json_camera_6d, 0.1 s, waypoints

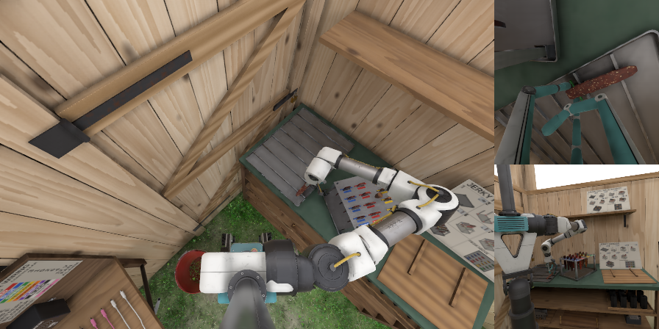R 338 92 1123, 19 23 95, -95 -20 23, 45, tips 0 -21 200, -38 -22 122, -19 11 200. Base. Camera 1084, -1 -41 -91
{"arm": {"position": [0.338, 0.092, 1.123], "rotation": [-0.248, 0.951, -0.186, -0.951, -0.202, 0.235], "gripper": 0.045, "thumb": [0.000, -0.021, 0.200], "index": [-0.038, -0.022, 0.122], "middle": [-0.019, 0.011, 0.200]}, "base": [0.000, 0.000, 0.000]}

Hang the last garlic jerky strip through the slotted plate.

{"arm": {"position": [0.331, 0.086, 1.096], "rotation": [-0.255, 0.949, -0.188, -0.950, -0.209, 0.233], "gripper": 0.042, "thumb": [0.000, -0.019, 0.199], "index": [-0.038, -0.022, 0.122], "middle": [-0.017, 0.008, 0.200]}, "base": [0.000, 0.000, 0.001]}
